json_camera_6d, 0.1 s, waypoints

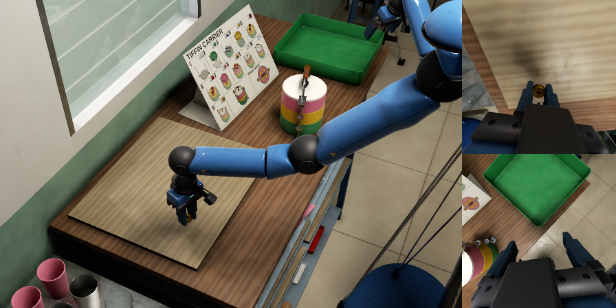R 522 -431 1942, -19 40 89, 90 -30 33, 94. L -125 179 1573, 0 73 68, 72 -47 51, 24. Base. Camera 2122, 0 -73 -68
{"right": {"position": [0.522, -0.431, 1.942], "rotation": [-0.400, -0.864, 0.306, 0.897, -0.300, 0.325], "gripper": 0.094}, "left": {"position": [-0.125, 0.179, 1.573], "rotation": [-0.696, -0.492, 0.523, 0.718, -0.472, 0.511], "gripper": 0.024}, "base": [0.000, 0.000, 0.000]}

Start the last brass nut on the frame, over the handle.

{"right": {"position": [0.522, -0.454, 1.921], "rotation": [-0.406, -0.859, 0.313, 0.895, -0.304, 0.326], "gripper": 0.094}, "left": {"position": [-0.124, 0.156, 1.552], "rotation": [-0.696, -0.492, 0.523, 0.718, -0.473, 0.511], "gripper": 0.015}, "base": [0.001, 0.001, 0.000]}
